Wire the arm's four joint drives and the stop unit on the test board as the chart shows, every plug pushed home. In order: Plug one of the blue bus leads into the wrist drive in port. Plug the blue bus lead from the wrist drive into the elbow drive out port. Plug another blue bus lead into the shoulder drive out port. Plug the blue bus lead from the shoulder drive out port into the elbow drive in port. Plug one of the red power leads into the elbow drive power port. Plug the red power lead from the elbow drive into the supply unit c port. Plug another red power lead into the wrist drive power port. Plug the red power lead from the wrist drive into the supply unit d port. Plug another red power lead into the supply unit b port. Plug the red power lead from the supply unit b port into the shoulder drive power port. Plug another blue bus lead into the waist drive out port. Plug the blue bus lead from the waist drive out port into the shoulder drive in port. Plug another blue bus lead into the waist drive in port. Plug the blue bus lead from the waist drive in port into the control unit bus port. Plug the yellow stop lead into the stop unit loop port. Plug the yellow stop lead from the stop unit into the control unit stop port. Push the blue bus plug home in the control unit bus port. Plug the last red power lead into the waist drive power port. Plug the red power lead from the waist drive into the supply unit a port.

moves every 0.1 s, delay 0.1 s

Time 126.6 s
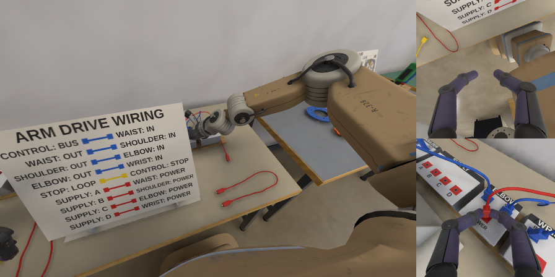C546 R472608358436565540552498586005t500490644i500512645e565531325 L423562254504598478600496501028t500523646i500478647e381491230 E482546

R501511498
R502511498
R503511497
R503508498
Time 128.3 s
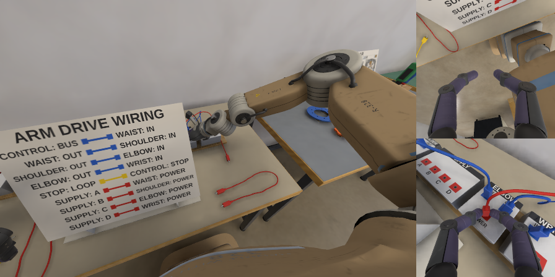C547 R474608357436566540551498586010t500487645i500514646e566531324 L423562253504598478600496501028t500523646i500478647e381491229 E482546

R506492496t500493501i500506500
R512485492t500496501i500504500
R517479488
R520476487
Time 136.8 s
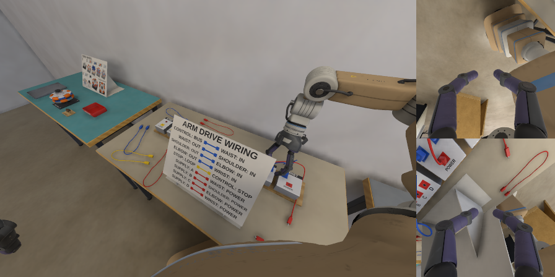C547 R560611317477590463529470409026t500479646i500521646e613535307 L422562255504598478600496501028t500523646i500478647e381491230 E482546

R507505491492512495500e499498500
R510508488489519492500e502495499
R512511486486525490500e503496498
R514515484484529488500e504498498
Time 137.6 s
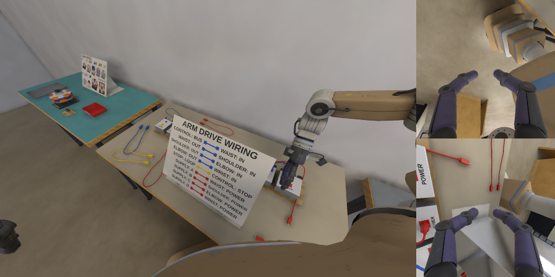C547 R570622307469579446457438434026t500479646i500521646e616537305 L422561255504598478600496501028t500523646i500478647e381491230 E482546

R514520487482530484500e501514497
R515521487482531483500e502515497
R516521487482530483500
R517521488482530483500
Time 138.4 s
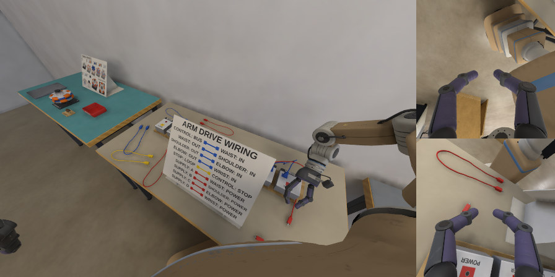C547 R583641297454566441411466532026t500479646i500521646e618550302 L422561255504598478600496501028t500523646i500478647e381491230 E482546

R513518490487521486500
R508519491490515490500
R503518492494509494500
R500510495498504497500
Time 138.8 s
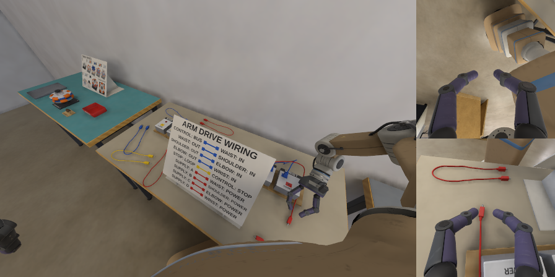C547 R588649293449564442419489558026t500479646i500521646e616557301 L422561255504598478600496501028t500523646i500478647e381491230 E482546

R499503498
hold
hold
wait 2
R498498499
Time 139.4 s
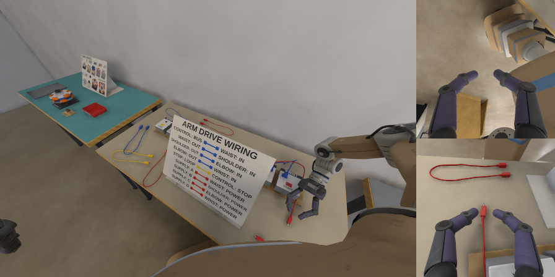C547 R588652292449564443421492561026t500479646i500521646e616559301 L422561255504598478600496501028t500523646i500478647e381491230 E482546

R497498499
R498498499500500499500
hold
hold
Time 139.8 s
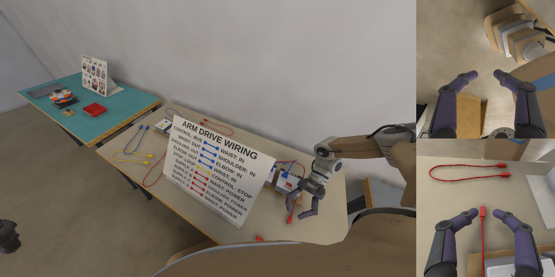C547 R588652293449565443421492561026t500479646i500521646e616559301 L422561255504597478600496501028t500523646i500478647e381491230 E482546

R499500498
R498509494500499500500
R497518490500498500500
R498518490500497500500
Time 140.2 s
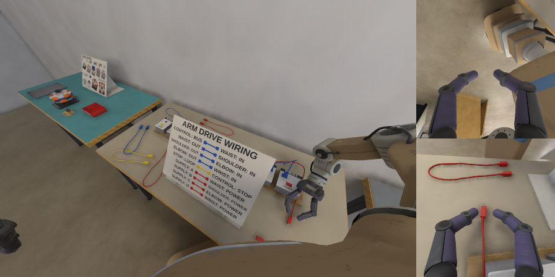C547 R588654292450565442421493561026t500479646i500521646e615560301 L422561255504598478600496501028t500523646i500478647e381491230 E482546

R499514492
R498509495t500508497i500488496
R498505496t500504500i500496500
R499503498t500503501i500497501
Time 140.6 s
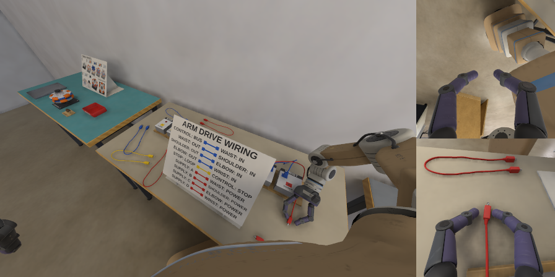C547 R587661289451564441419493559023t500480645i500519646e612565301 L422561255504598478600496501028t500523646i500478647e381491230 E482546

R499501499t500501502i500500502
Rt500503501i500497501
Rt500504500i500496500
Rt500505500i500495500
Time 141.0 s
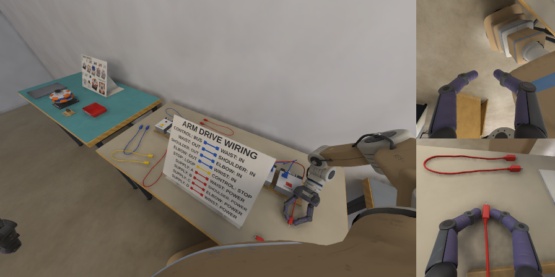C547 R587662289451564441419493559015t500484646i500515646e612566301 L422562255504598478600496501028t500523646i500478647e381491230 E482546

Rt500506500i500495500
R498500499t500503500i500499500
Rt500514494i500481491
R498498499t500526485i500464477
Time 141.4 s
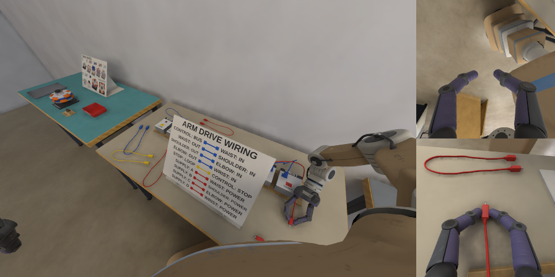C547 R587662288452564441419494559010t500486647i500513647e612566301 L422562256504598478600496501028t500523646i500478647e381491231 E482546

R499488501t500534477i500455464
R503475504502499501500t500530481i500458469
R509464510509497502500t500525486i500463477
R515457516516495503500t500521489i500467481
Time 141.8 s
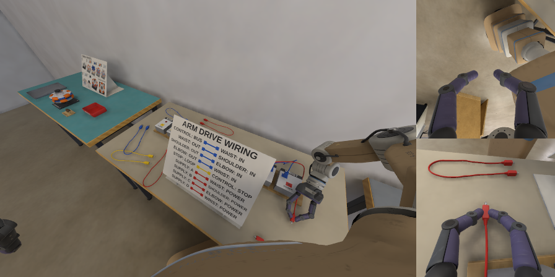C547 R588655290452566442419491557006t500489645i500511646e615562300 L422561255504597478600496501028t500523646i500478647e381491230 E482546

R522452522525492504500t500524486i500463476
R525453527531489504500t500527484i500459472
R525452531533486504500t500530481i500456467
R522454533533483503500t500532480i500455465
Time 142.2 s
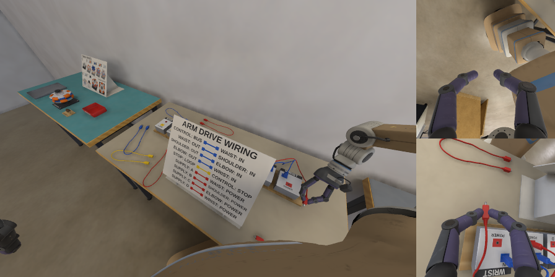C547 R596639300454580462414470542006t500489645i500511646e630544286 L422561255504597478600496501028t500523646i500478647e381491230 E482546

R516457539532481501500
R510462545531480500500t500531480
R501471551528478500500
R493479556526476500500
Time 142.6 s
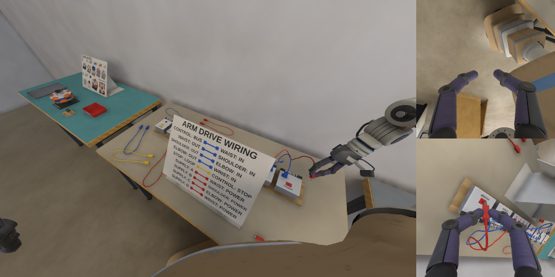C547 R604619321458591495410458493006t500489645i500511646e635539273 L422562256504597478600496501028t500523646i500478647e381491231 E482546

R485487558524476500500
R478494557522475501500
R471501554520474501500
R467506549519474501500e477503539
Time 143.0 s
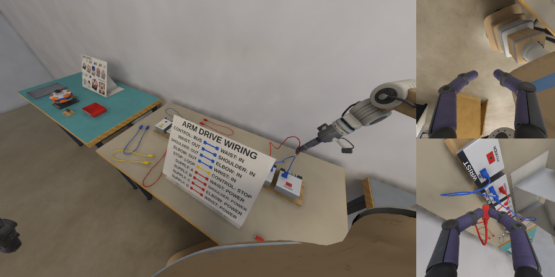C547 R597616346456589509422466447006t500489645i500511646e631539285 L422562256504598478600496501028t500523646i500478647e381491230 E482546

R461511544518472502500
R456514539517470503500
R451518530515469504500
R446521522515467505500
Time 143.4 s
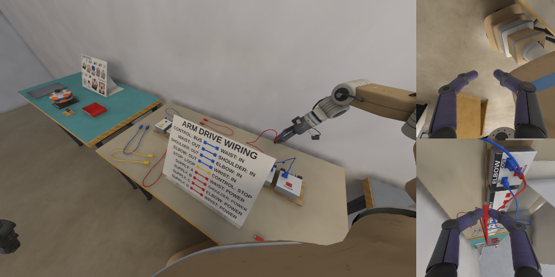C547 R582620363449585511449479417006t500489645i500511646e618541302 L422561255504598478600496501028t500523646i500478647e381491230 E482546

R444522511514466505500
R443524502513464506500
R446523491511465506500
R449522482509469506500
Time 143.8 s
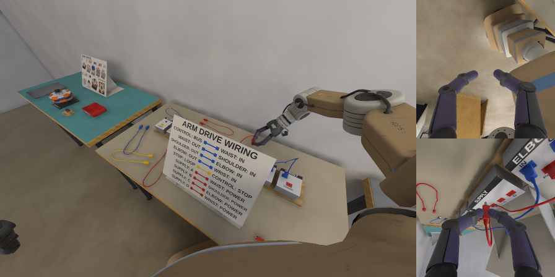C547 R559630369439579497499496400006t500489645i500511646e597548317 L422561255504598478600496501028t500523646i500478647e381491230 E482546

R461517475506480504500
R474510473503491502500
R485503477
R491499483500500500500
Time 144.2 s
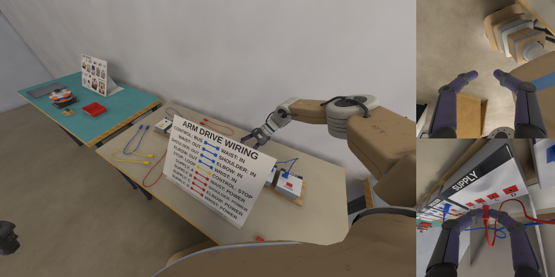C547 R542638360437576484531505405006t500489645i500511646e590553319 L422561255504597478600496501028t500523646i500478647e382491230 E482546

Rt500529482i500456467
R498498497t500524487i500463476
R499498498t500519491i500471484
Rt500515493i500476488
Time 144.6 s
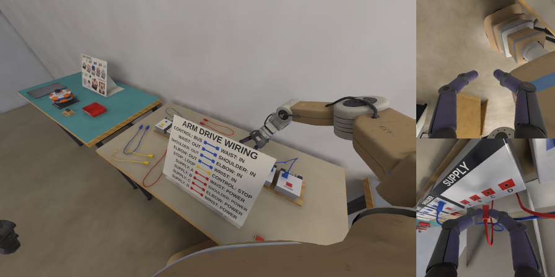C547 R539638356437576484531505405006t500489645i500511646e594553318 L422561255504597478600496501028t500523646i500478647e381491230 E482546

hold
hold
hold
R500499498
hold
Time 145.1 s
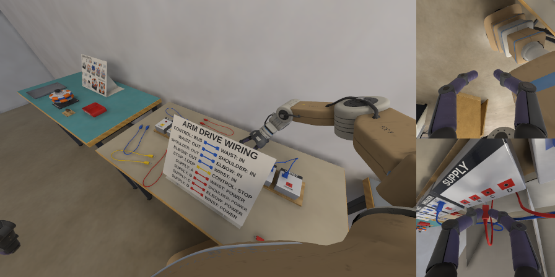C547 R539638356437576484531505405007t500488646i500511646e594553317 L422561255504598478600496501028t500523646i500478647e381491230 E482546

hold
hold
R501505498497500498500
R501510498495500496500
R500509498496500496500
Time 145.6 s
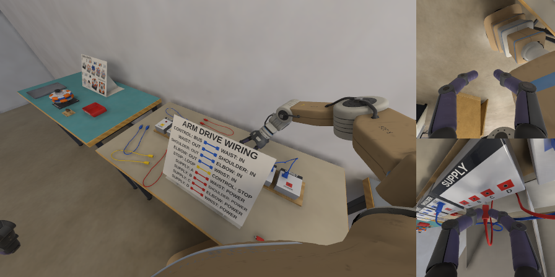C547 R539638356438576484531505405007t500488646i500511646e592553318 L422561255504598478600496501028t500523646i500478647e381491230 E482546

R500506499
R500505498
R500504498
R499504498
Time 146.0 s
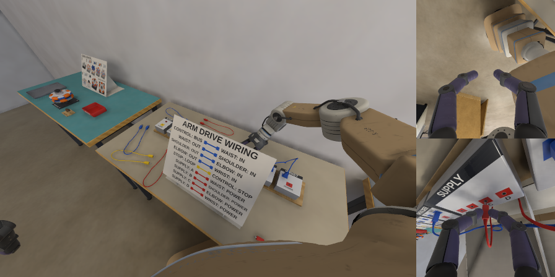C547 R540643355441578480531499405007t500488646i500511646e587555319 L422561255504598478600496501028t500523646i500478647e381491230 E482546

R499503498
R500502498t500518491i500474486
Rt500521489i500469482
Rt500524487i500465479
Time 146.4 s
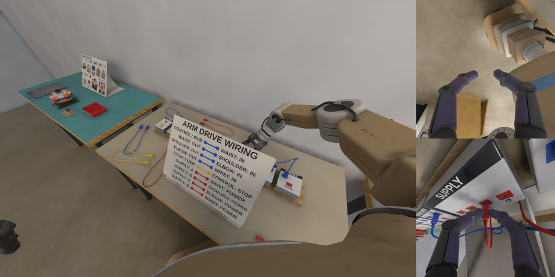C547 R540644356441578480531499405007t500488645i500511646e586556320 L422561255504598478600496501028t500523646i500478647e381491230 E482546

Rt500527484i500461474
R500502498t500531480i500456467
R499505498t500532479i500455465
R497509497
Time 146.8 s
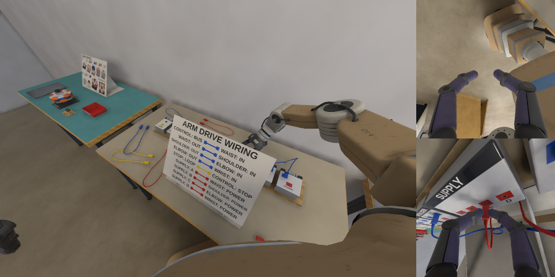C547 R540645356441578480531499405006t500489645i500511646e586557320 L422561255504598478600496501028t500523646i500478647e381491230 E482546

R496511497
R497511497
R498508498
R499507498
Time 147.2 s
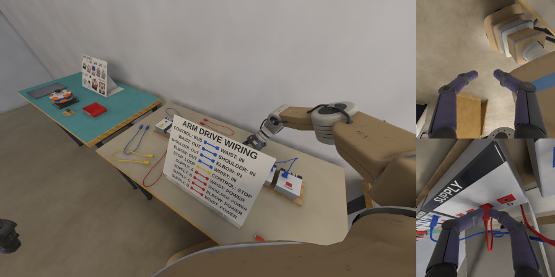C547 R539647356440578480531499405005t500490644i500512645e584558320 L422561256504598478600496501028t500523646i500478647e381491231 E482546

R500507498
R501506498
R502503497
R502500497
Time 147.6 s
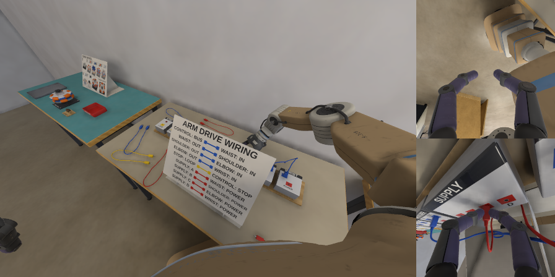C546 R539647357440578480531499405005t500490644i500512645e583559320 L422562256504598478600496501028t500523646i500478647e382491231 E482546

hold
R501500497
hold
hold
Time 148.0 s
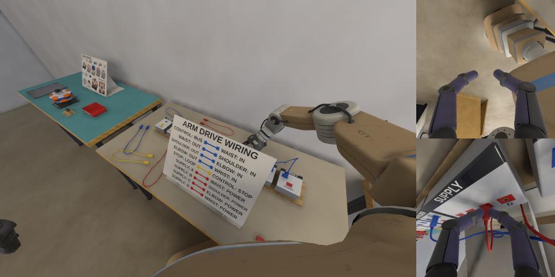C547 R539646356441578480531499405005t500490644i500512646e585558319 L422561255504597478600496501028t500523646i500478647e382491230 E482546

R502498498
R502497498
R502497498
Rt500531481i500455467
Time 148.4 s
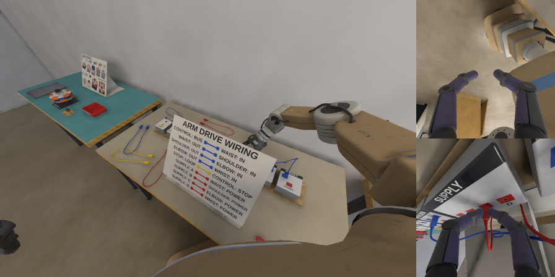C547 R540646356441578480531499405006t500489644i500512646e585558319 L422561255504597478600496501028t500523646i500478647e382491230 E482546

R501498498t500522487i500465478
R501500498t500505497i500488494
Rt500492501i500506500
R501499498t500490501i500509501
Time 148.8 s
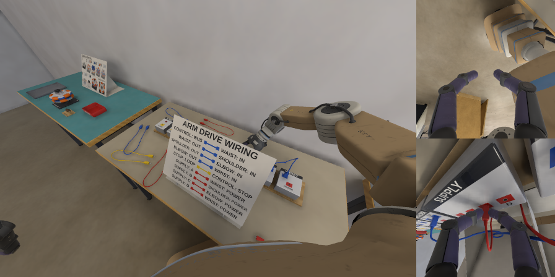C547 R540646356441578480531499405007t500488645i500512646e585558319 L422561255504598478600496501028t500523646i500478647e381491230 E482546

R503496499t500490501i500510501
R505492500t500495501i500507501
R510483502t500499500i500502500
R515476503t500501500
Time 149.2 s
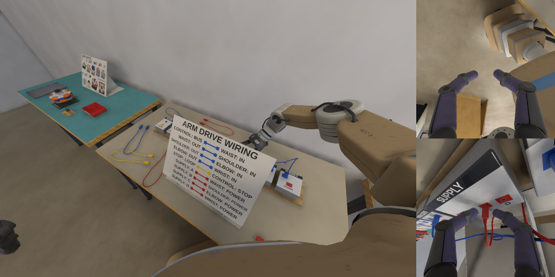C547 R541645356441578480531499405026t500478646i500521646e586557319 L422561255504597478600496501028t500523646i500478647e381491230 E482546

R518472504i500499500
R518474504t500501500
R510483501
hold
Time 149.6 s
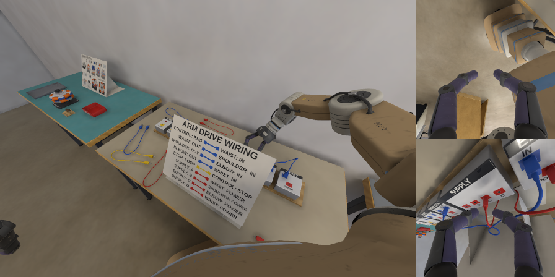C547 R549634359441578480530499405025t500479646i500520646e591550319 L422561255504598478600496501028t500523646i500478647e381491230 E482546

hold
hold
hold
R504488501t500499500i500501500
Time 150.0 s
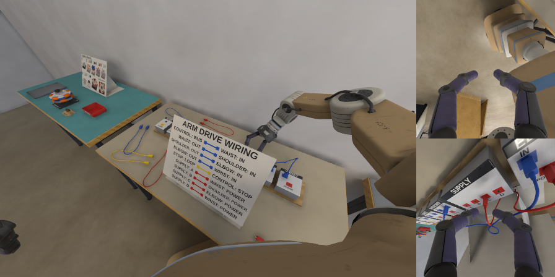C547 R549634359441578480531499405024t500479646i500520646e591549319 L422561255504597478600496501028t500523646i500478647e381491230 E482546

R509477503500500501500
R511467500502499506500
R509462493503499513500
R506467477506498523500
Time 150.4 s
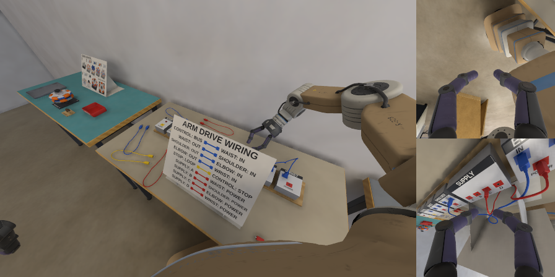C547 R553623359436575481531503405026t500478646i500521646e594544318 L422561255504597478600496501028t500523646i500478647e382491230 E482546

R503476463510497530500
R508482453512498529500
R514485448512500524500
R515490445511501518500
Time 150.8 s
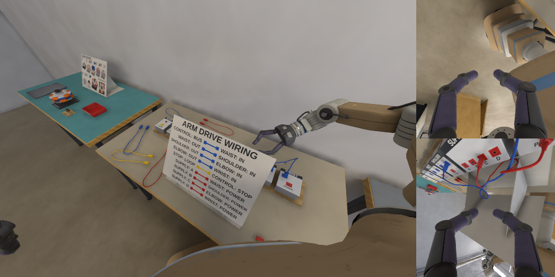C547 R554613344413548488529528408026t500478646i500521646e617547302 L422561255504597478600496501028t500523646i500478647e381491230 E482546

R513496445510502513500
R509503445508503509500
R507508442506504506500
R503512441504506504500
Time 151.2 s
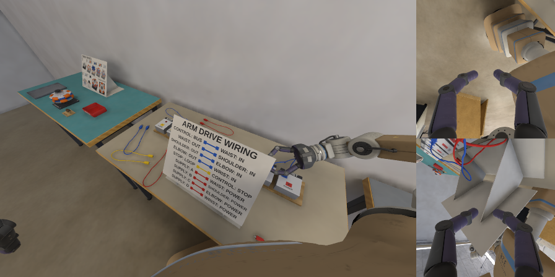C547 R559613321406534496520544413026t500478646i500521646e632544282 L422561255504597478600496501028t500523646i500478647e381491230 E482546

R500516440503508503500
R496520443501510501500
R492523445499512499500
R488526449495515497500
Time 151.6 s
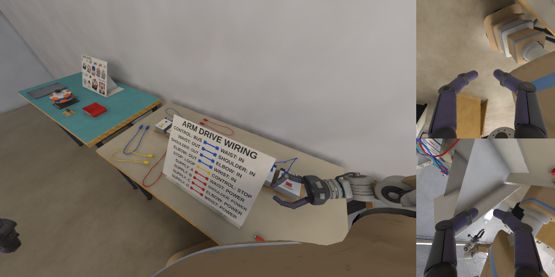C547 R559621297406532510507547412026t500478646i500521646e635540274 L422561256504598478600496501028t500523646i500478647e381491231 E482546

R485529452491518495500
R486531457486522492500
R488531464482524489500e492539498
R493527473479524487500e494530492
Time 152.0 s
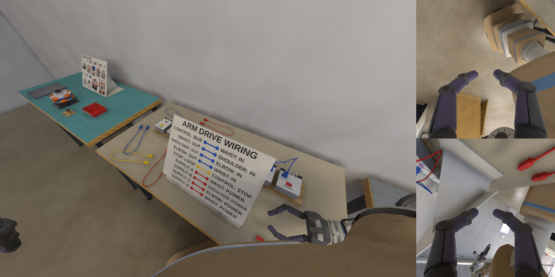C547 R554635278415544529485533407026t500478646i500521646e633552276 L422561256504597478600496501028t500523646i500478647e381491231 E482546

R497524478477523486500
R500519485479519487500
R501516489481514489500
R500516494486510492500
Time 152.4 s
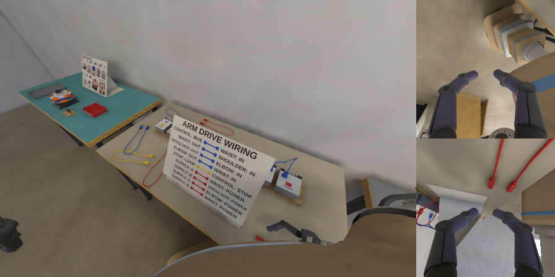C546 R554646271436569534460508409026t500478646i500521646e631564273 L422562256504598478600496501028t500523646i500478647e381491231 E482546

R498516498491506494500
R498510498496503497500
R499503499499501499500
hold
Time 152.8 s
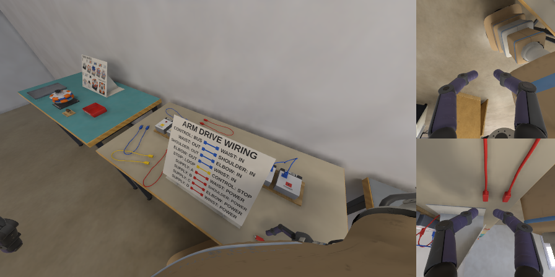C547 R553652269444577531452500412026t500478646i500521646e629567273 L422562256504597478600496501028t500523646i500478647e381491231 E482546

hold
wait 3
R500499500
hold
hold
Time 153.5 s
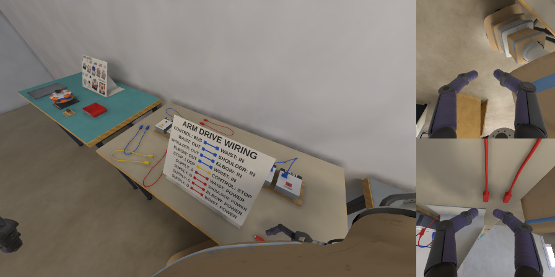C547 R554652270444577531452500412026t500478646i500521646e629567274 L422562256504598478600496501028t500523646i500478647e381491231 E482546

hold
R497510500
R495520501500499501500
R495520501501499502500
R496516501
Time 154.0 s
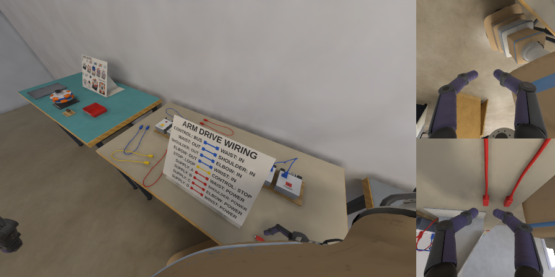C547 R552656270443576530453500412026t500478646i500521646e628570274 L422562256504598478600496501028t500523646i500478647e381491231 E482546

R497510500t500508497i500488496
R498506500t500504500i500496500
R499503500t500503501i500497501
R499501499t500501502i500499502
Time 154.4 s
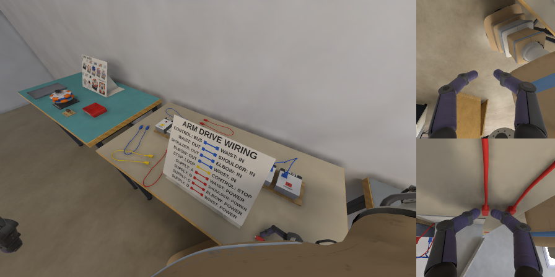C547 R551662271442575531453500412015t500483644i500515645e625574274 L422562256504598478600496501028t500523646i500478647e381491231 E482546

R499500499t500503501i500497501
Rt500504500i500496500
Rt500505500i500495500
Rt500505500i500495500
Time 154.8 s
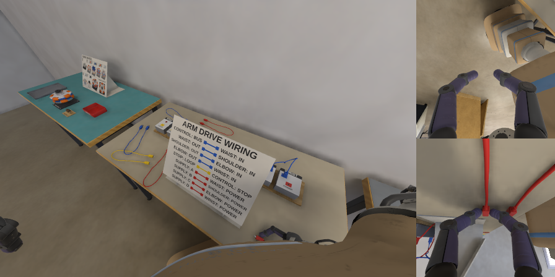C546 R551662271442575531453500412012t500485646i500514647e625575274 L422562256504598478600496501028t500523646i500478647e381491231 E482546

Rt500503500i500499500
Rt500513494i500481491
Rt500525485i500464477
R499500498t500533478i500454465
R499498497t500525486i500464477
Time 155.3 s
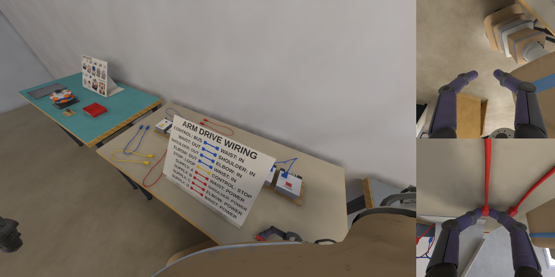C547 R551662271442575531453501412007t500488646i500511646e625575274 L422562256504597478600496501028t500523646i500478647e381491231 E482546

Rt500508497i500487495
Rt500497501i500501500
Rt500495501i500503500
Rt500494500i500505500
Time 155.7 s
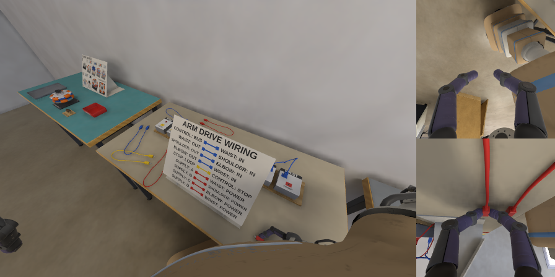C547 R551662271442576531453500412008t500487646i500512646e625575274 L422562256504598478600496501028t500523646i500478647e381491231 E482546

Rt500496500
hold
hold
Ri500501500
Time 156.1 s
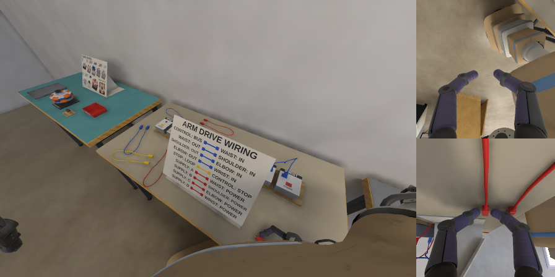C547 R551662271442576531453500412019t500482646i500517646e625574274 L422562256504598478600496501028t500523646i500478647e381491231 E482546

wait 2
R499500500
hold
R499500500
R498501500t500504500i500496500
hold
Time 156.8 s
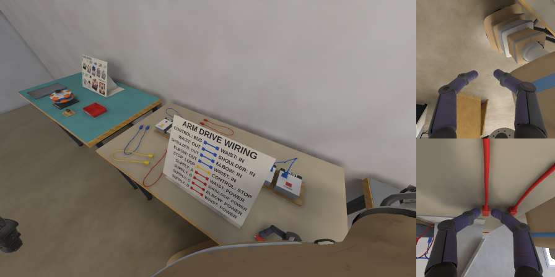C547 R551662271442576531453500412019t500482646i500518646e625575274 L422562256504598478600496501028t500523646i500478647e381491231 E482546

hold
Rt500504500i500495500
Rt500505500i500495500
Ri500495500
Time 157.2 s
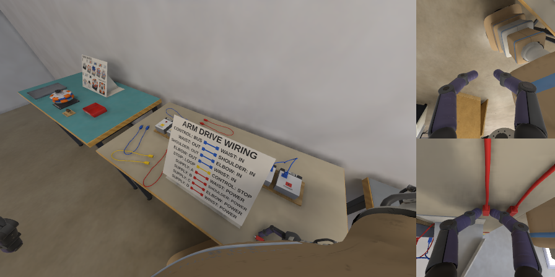C547 R550662272442575531453500412013t500485646i500514647e625575274 L422562256504598478600496501028t500523646i500478647e381491231 E482546

Rt500505500i500498500
Rt500513494i500481491
Rt500525486i500464478
Rt500533477i500454464
Ri500456466
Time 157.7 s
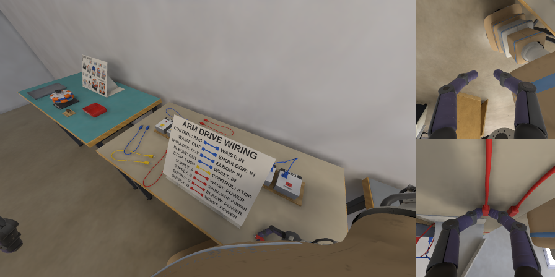C547 R550662272442575531453501412007t500488646i500511646e625575274 L422562256504597478600496501028t500523646i500478647e381491231 E482546

Rt500532479i500455465
Rt500531480i500455466
hold
hold
R502488497
